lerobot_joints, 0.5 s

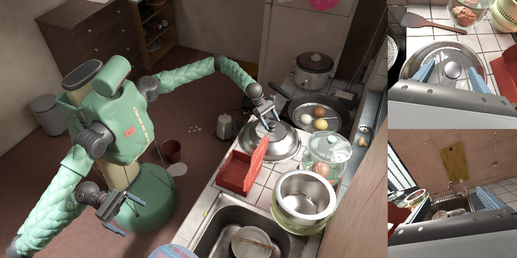R joints -2 71 39 138 51 -59 -135, 601 -503 578, 100 3 -7, 3 -100 -8, 110. L joints 73 69 -61 115 -110 63 28, 808 373 349, 67 -23 -71, -33 -94 0, 80. Torso joints 460. Base. Camera 1100 -789 1537, -40 57 -72, 86 51 -7
{"right_j1.pos": -1.9, "right_j2.pos": 71.5, "right_j3.pos": 39.2, "right_j4.pos": 137.7, "right_j5.pos": 50.8, "right_j6.pos": -58.8, "right_j7.pos": -135.3, "right_grip.pos": 100, "left_j1.pos": 72.7, "left_j2.pos": 68.8, "left_j3.pos": -61.1, "left_j4.pos": 114.9, "left_j5.pos": -110.4, "left_j6.pos": 63.1, "left_j7.pos": 27.6, "left_grip.pos": 73, "t1.pos": 459.5, "forward.pos": 0.0, "left.pos": 0.0, "turn_left.pos": 0.0}

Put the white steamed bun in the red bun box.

{"right_j1.pos": -1.8, "right_j2.pos": 71.6, "right_j3.pos": 39.0, "right_j4.pos": 137.7, "right_j5.pos": 50.8, "right_j6.pos": -58.7, "right_j7.pos": -135.2, "right_grip.pos": 100, "left_j1.pos": 75.6, "left_j2.pos": 72.0, "left_j3.pos": -60.5, "left_j4.pos": 111.2, "left_j5.pos": -109.8, "left_j6.pos": 66.9, "left_j7.pos": 30.0, "left_grip.pos": 99, "t1.pos": 459.0, "forward.pos": 0.0, "left.pos": 0.0, "turn_left.pos": 0.0}
